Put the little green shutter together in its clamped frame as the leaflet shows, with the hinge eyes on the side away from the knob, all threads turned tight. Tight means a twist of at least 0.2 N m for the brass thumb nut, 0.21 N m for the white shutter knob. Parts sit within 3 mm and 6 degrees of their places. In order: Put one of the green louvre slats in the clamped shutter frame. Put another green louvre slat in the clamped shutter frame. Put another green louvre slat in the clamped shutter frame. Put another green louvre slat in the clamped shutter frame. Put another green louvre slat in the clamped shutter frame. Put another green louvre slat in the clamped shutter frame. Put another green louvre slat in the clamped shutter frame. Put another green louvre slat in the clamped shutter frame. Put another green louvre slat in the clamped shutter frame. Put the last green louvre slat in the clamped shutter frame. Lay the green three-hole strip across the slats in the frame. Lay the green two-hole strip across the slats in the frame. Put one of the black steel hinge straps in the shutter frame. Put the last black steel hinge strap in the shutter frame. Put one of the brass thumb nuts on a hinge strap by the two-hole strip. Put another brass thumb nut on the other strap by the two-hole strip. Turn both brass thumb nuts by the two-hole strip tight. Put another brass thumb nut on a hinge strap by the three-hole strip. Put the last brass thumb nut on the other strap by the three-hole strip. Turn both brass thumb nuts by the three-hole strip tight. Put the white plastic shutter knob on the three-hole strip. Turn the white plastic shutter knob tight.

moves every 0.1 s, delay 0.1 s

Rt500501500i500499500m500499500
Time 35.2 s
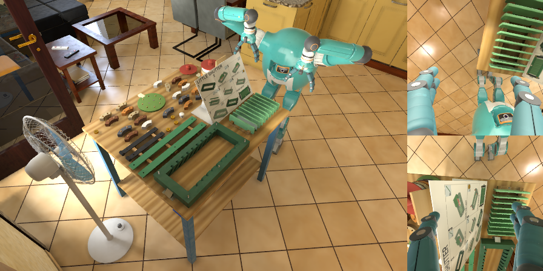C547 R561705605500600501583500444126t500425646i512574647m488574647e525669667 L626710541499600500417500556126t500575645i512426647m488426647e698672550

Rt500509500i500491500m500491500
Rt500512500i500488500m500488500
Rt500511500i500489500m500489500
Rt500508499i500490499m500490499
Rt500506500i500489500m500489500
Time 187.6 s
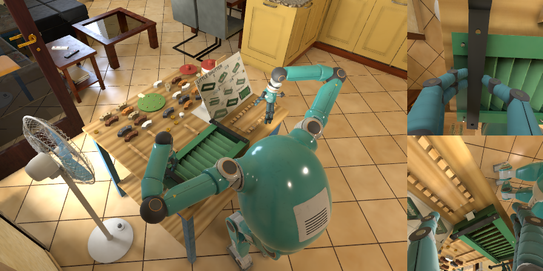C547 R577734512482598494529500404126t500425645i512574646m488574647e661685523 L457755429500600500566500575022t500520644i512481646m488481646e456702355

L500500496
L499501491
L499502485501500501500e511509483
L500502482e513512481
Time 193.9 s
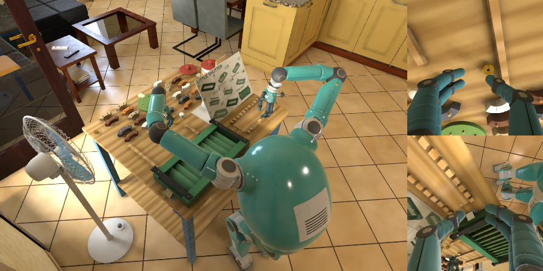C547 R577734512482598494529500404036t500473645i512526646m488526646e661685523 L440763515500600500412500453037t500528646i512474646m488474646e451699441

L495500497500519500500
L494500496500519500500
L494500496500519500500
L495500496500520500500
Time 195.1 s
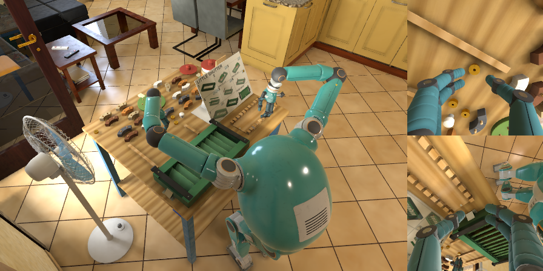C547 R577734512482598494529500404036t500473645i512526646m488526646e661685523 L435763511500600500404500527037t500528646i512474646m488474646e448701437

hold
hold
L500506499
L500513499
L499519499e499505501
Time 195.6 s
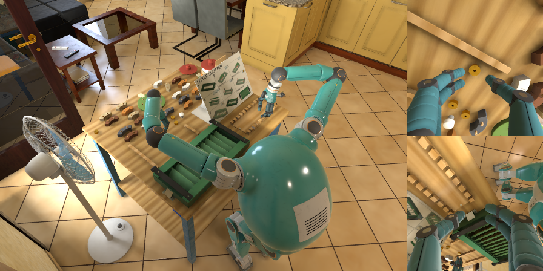C547 R577734512482598494529500404036t500473645i512526646m488526646e661685523 L435765511500600500404500527037t500528646i512474646m488474646e448702437

L500520499e499504500
L500516499
L500511500t500495500i500504501m500503501
Li500510500m500510500
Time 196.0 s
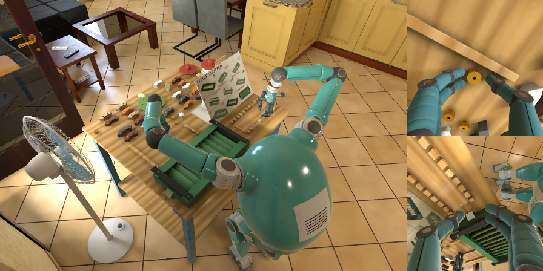C547 R577734512481598494529500404036t500473645i512526646m488526646e661685523 L434772510500600500404500527037t500528646i512474646m488474646e448704437

Lt500495500i500505500
Lt500495500i500506500m500505500
L500500500t500495500m500503500
Lt500496499i500503499m500502499
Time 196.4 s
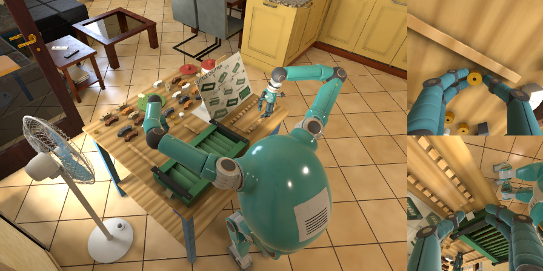C547 R577734512482598494529500404036t500473645i512526646m488526646e661685523 L435773510500600500404500527023t500521646i512481647m488482647e448705437

Lt500489496i500509497m500510497
Lt500482492i500514494m500515494
Lm500514495
hold
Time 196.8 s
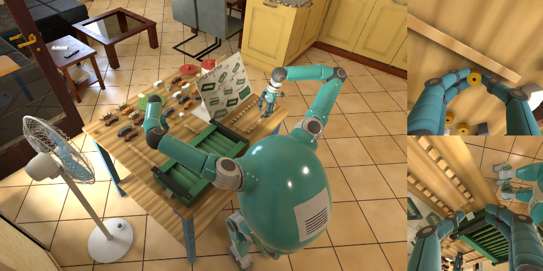C547 R577734512482598494529500404036t500473645i512526646m488526646e661685523 L434773510500600500404500527017t500518645i512484646m488484646e448705437

Li500512496
L500498500i500513496
L500492500
L500484500
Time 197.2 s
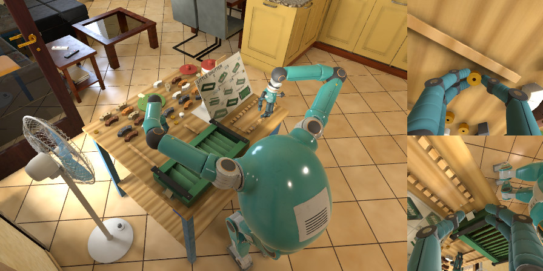C547 R577734512482598494529500404036t500473645i512526646m488526646e661685523 L434772510500600500404500527017t500518644i512484646m488484646e448705437

L500472500
L500463500500496500500t500485494i500512496
L500459500500479500500m500512496
L500460500500461500500t500486495i500511496
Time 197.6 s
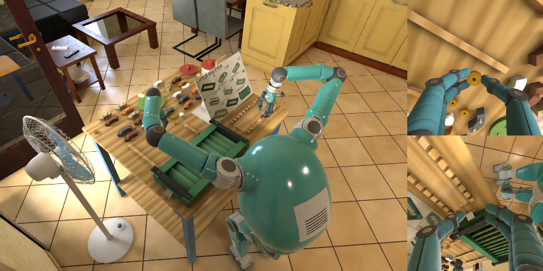C547 R577734512482598494529500404036t500473645i512526646m488526646e661685523 L434759510500600500402500521017t500518644i512484646m488484646e448700437

L500468500500452500500m500511496
L500477500499454500500t500487495
L500488500499471500500i500510496
L500496500t500488496m500510497
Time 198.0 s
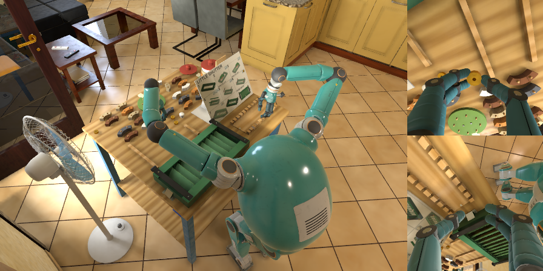C547 R577734512482598494529500404036t500473645i512526646m488526646e661685523 L434747510500600500409500458017t500518645i512484646m488484646e450694437

Li500509497
Lm500509497
Lt500489496i500508497 B500500501
Lt500490496m500508497 B502502510
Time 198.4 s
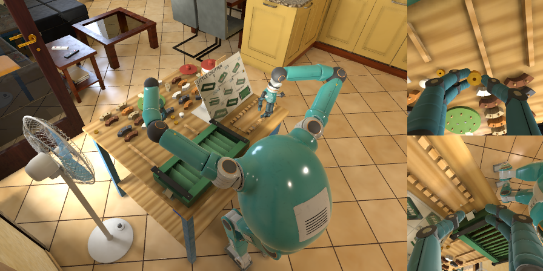C547 R577734512482598494529500404036t500473645i512526646m488526646e661685523 L434747510500600500411500454017t500518645i512484646m488484646e451693437

Lt500491497i500507498 B505506525
Lm500507498 B509510543
B512513556
Lt500491497i500507498 B513515563
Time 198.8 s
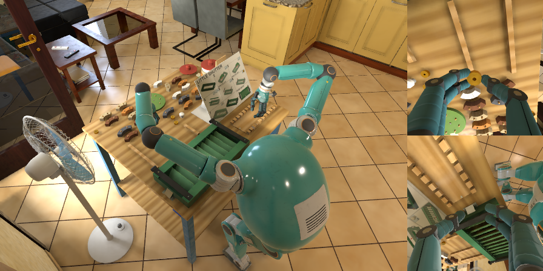C547 R564734512482598493537500407036t500473645i512526646m488526646e650685529 L422746497500600500416500446018t500519645i512484646m488484646e446693429

Lt500492497i500506498m500507498 B513515564
Lm500506498 B512514559
Lt500493498 B510512549
B507508534
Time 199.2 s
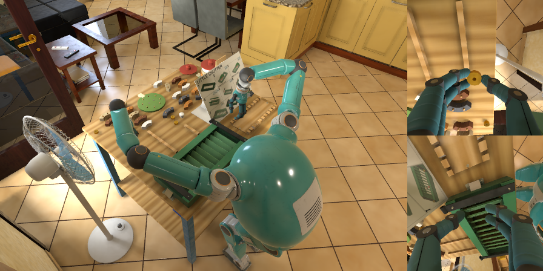C547 R537734508484598489554500416036t500473645i512526646m488526646e618685541 L400747467500600500427500432018t500519645i512483647m488484647e437693404

Li500505498 B503503516
Lt500493497m500505498
hold
hold
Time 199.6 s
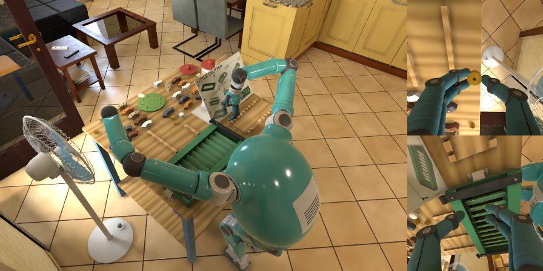C547 R531734506484598489558500418036t500473645i512526646m488526646e607685543 L396747460500600500430500429018t500519645i512483646m488484646e435694395

Li500506498m500507498
Lt500490496i500508497m500509497
Lt500489496i500509497
Lm500509497
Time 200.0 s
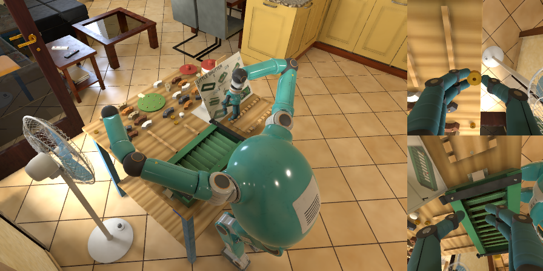C547 R531734506484598489557500418036t500473645i512526646m488526646e608685543 L396747460500600500430500429018t500519645i512484646m488484646e435694396

Lt500488496
hold
Lt500489496
R493503502500504499500 L506500496
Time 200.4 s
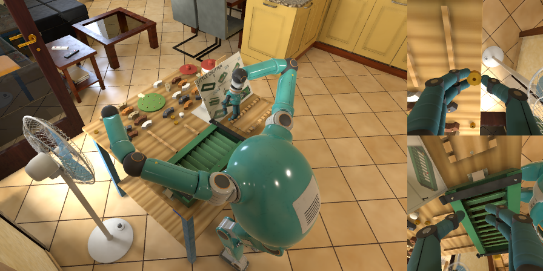C547 R531734506484598489558500418036t500473645i512526646m488526646e608685543 L396747460500600500430500429017t500518645i512484646m488484646e435694396

R482506505499509498500 L514500492500499500500
R468510508499516496500 L525500485500498500500t500490497i500508498
R456514511499522495500 L536500479500498500500t500491497m500508497
R449517513499524495500e449494501 L543500475500498500500
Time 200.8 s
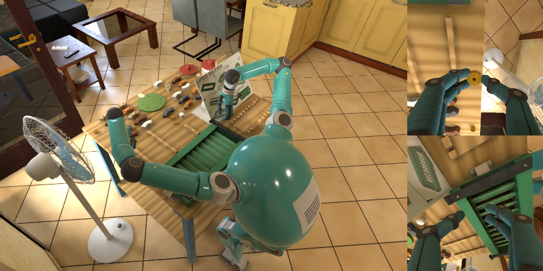C547 R521738509487599490542497409036t500473645i512526646m488526646e599684545 L405747455500600500431499428017t500518645i512484646m488484646e434692389

R448518514499524496500e449496498 L545499474500497499500t500492497i500507497m500507497
R448517514500525496500e449498495 L546499474500497499500i500506498
R448517514500525496500e448501492 L545500474500498499500t500493498m500506498
R448515516501525497500e451504490 L544500474500498499500t500492497
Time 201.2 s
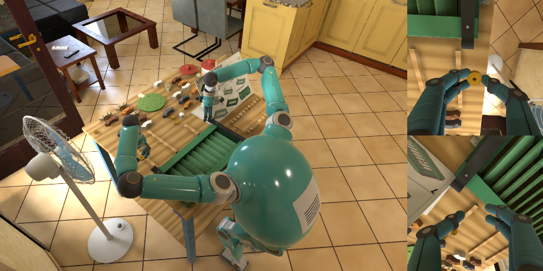C547 R499746515492599493506494400036t500473645i512526646m488526646e577682544 L424747444499600500434500425018t500519645i512484646m488484646e436690372

R448512518501525497500e452506487 L543499475500497499500t500491497m500507498
R449507522501525497500e453507484 L535500481
R450503525501525497500e453507480 L524500487499499499500
R453504524501525497500e456510478 L513500493
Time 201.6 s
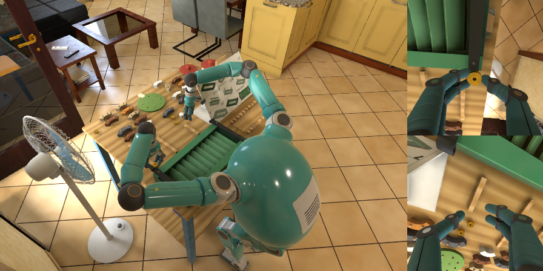C547 R477750524496600497469496405036t500473645i512526646m488526646e555685538 L441747435499600500436500423018t500519645i512484647m488484646e439690360

R458509522502524497500e457514476
R467519517502520498500
R476528511502515499500 Lt500492497m500506498
R484527507501509500500
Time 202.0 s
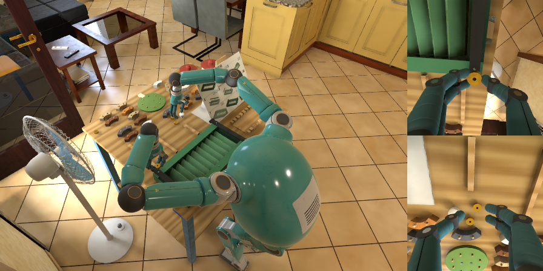C547 R460756532500600499440499420036t500473645i512526646m488526646e536691529 L442747433500600500436500423018t500519645i512484647m488484646e439689359

R489519504
R494510502
R498504501
hold
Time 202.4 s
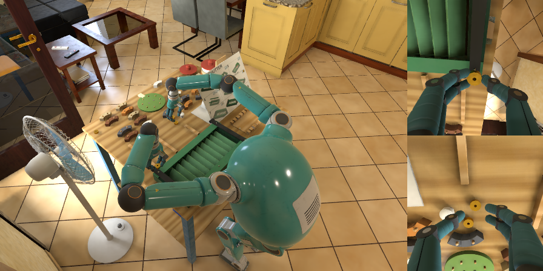C547 R456764534500600500436500423036t500473645i512526646m488526646e530698526 L443747433500600500436500423018t500519645i512484647m488484646e439689359

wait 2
R500505500
R501512499
R501519499
R500521500e499508501
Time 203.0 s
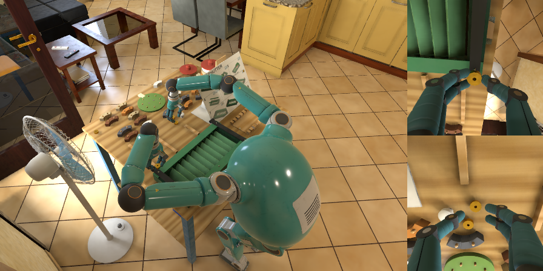C547 R457766533500600500436500423036t500473645i512526646m488526646e530699526 L443747433500600500436500423018t500519645i512484647m488484646e439689359

R500517500e498504499
R500509499t500503500i500497500m500497500e499502500
R500504500t500507500i500494500m500493500
Rt500507499i500495499m500495499
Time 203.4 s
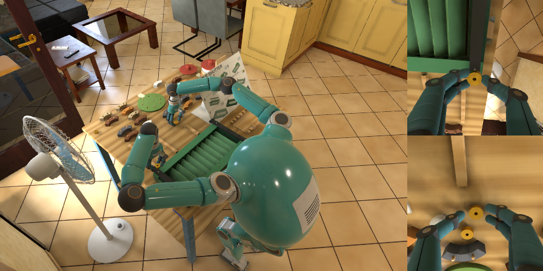C547 R457773533500600500436500423036t500473645i512525646m488526646e530701526 L442747433500600500436500423018t500519645i512484647m488484646e439689359

Rt500501500i500498500m500498500
Rt500504501i500496501m500496501
Rt500503501i500497501m500497501
Ri500496500m500496500
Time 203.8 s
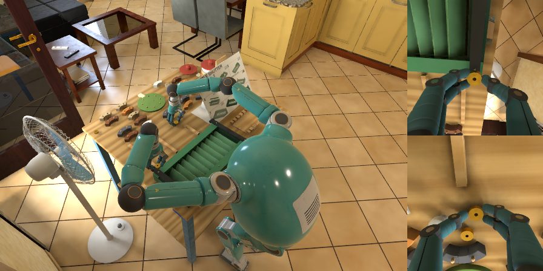C547 R457774534500600500436500423026t500478645i512521646m488521646e530702527 L443747433500600500436500423018t500519645i512484647m488484646e439689359

Rt500509497i500493498m500492498
Rt500512496i500491497m500491497
Rt500508497i500493498m500494498
hold
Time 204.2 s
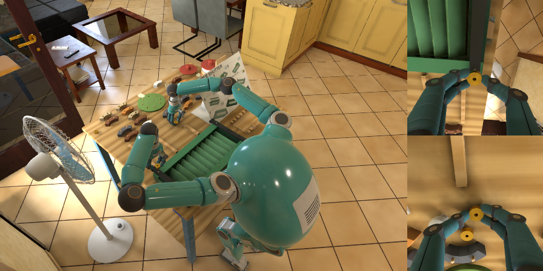C547 R457774534500600500436500423017t500483645i512517646m488517646e530702527 L443747433500600500436500423018t500519645i512484647m488484646e439689359

R500499500t500505498i500495498m500496498
R500493500 L497503502500499500500
R500485500t500504498i500496499m500497499 L494508504
R500475500t500505498m500496499 L491512506
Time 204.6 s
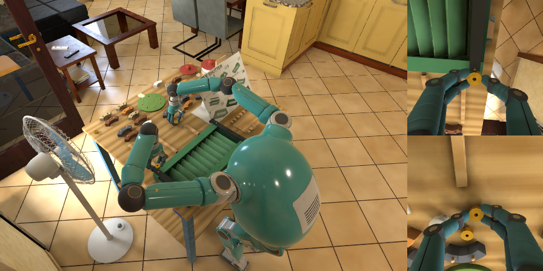C547 R457773533500600500436500423018t500482645i512517646m488517646e530701527 L442747434500600500437500423018t500519645i512484647m488484646e439689359

R500467500t500507498i500495499 L489513507500499500500
R500463500t500508497i500494498m500494498 L491510506
R503464499500498500500 L494506504
R512471496500490500500i500493498e511480504 L497502502
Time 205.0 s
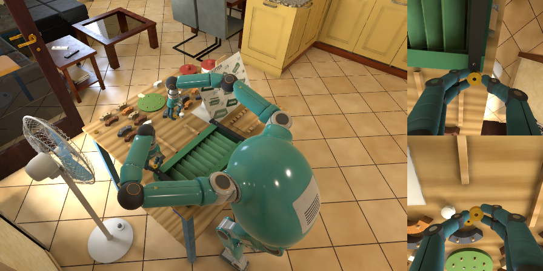C547 R456759533500600500436500423017t500483645i512518646m488517646e531696525 L438752436500600499437500422018t500519645i512484647m488484646e438691362

R523479492501479500500t500507498e523478513
R537489487501466500500e536482523
R547496484500456499500e545487527
R552500482500452499500t500509497i500493498m500493498e545493526
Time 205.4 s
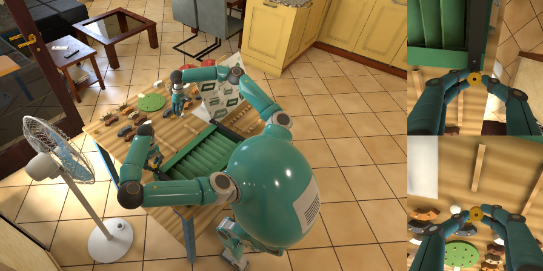C547 R466750530499600501462500407017t500483645i512517646m488517646e541687531 L437753437500600500437500422018t500519645i512484647m488484646e438691362

R552500482500451499500i500492498e544495522
R552501482500450499500e542497518
R551500482500450499500t500508497i500493498e542500516
R552500482500451499500t500507498i500494498m500494499e541501513
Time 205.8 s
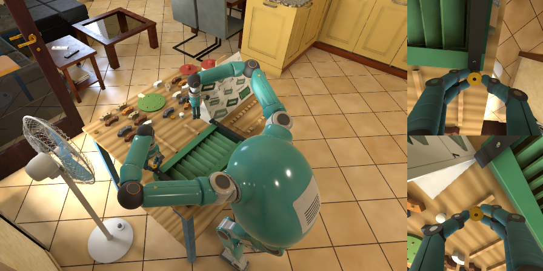C547 R488750522499600501534501406017t500483645i512517647m488516646e561685541 L437753437500600500437500422018t500519645i512484647m488484646e438691362

R551502482499451499500t500506498i500495498m500495499e540503511
R544504484499451499500m500496499e533505508
R534507488500452499500t500504499i500496499m500497499e524506506
R522509493500461499500i500497499m500498499
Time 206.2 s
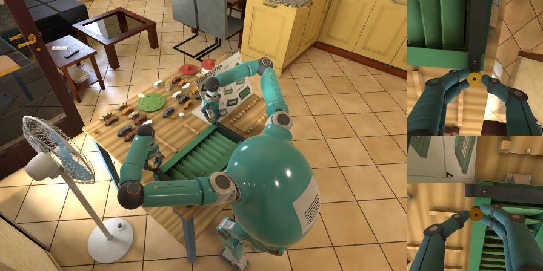C547 R510751515499600500588501453017t500482645i512517647m488516647e578686546 L437753437500600500437500422018t500519645i512484647m488484646e438691362

R511507496500472499500t500503499
R505505498500485499500t500503499i500498499m500498499
Rt500502499
hold
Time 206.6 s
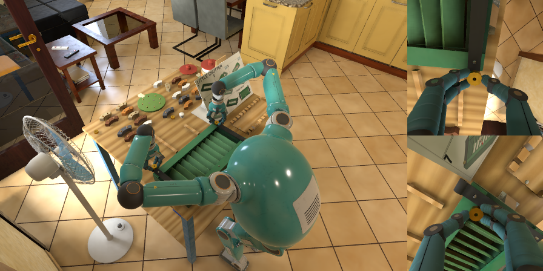C547 R516754512500600500600500495018t500482646i512517647m488517646e582688547 L437753437500600500437500422018t500519645i512484647m488484646e438691362

Rt500503499
Rt500504498i500497499
Rt500505498i500496499m500497499
Rt500506498
